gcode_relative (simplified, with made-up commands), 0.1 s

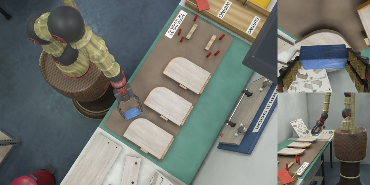R 437 -72 173, 52 -37 -77, 58 82 0, 89. Base. Camera 534 -159 1417, -9 16 -98, 87 49 0

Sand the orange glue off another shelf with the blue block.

G91 G1 X-0.2 Y14.5 Z-4.9 A0.0 B0.1 C1.1 S75.5
